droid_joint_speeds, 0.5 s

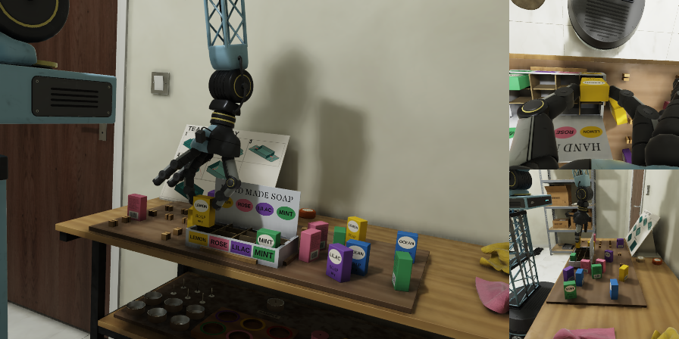R joints 8 41 -2 128 3 23 -110, 484 -73 914, -21 4 -98, -12 99 6, 43, tips 0 -34 175, 30 125 157, 0 32 179, -30 125 157. Torso joints 642. Base. Camera -335 -731 1155, 83 53 -15, 55 -83 8

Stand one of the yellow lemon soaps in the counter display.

[0.01, 0.15, 0.01, -0.04, -0.01, -0.12, 0.01, 0.81, 0.000, 0.000, 0.000, 0.000, 0.000, 0.000, 0.000, 0.000, 0.000, 0.000, 0.000, 0.000, 0.000, 0.000, 0.000, 0.000]
